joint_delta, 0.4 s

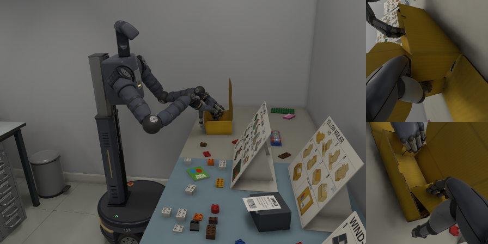R joints 44 38 -56 112 37 -63 22, 537 -89 78, 16 0 -99, 78 62 13, 87, tips 15 -3 125, 21 97 125, 4 100 125, -12 100 122, -28 98 105. L joints 23 24 -25 96 54 -51 -87, 618 120 49, 76 -2 -65, 2 100 -1, 0, tips 14 -45 121, 16 -56 125, 4 -56 125, -12 -55 121, -28 -54 109. Torso joints 683. Base. Camera 550 -1775 726, -9 93 -36, 100 8 -5

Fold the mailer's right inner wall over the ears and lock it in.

R477419484523296347675483t500513501i500493501m500493500r500493500l500495502 L499497498484501506493500t510468480i504520491m501513493r501510496l500500500 B500500500
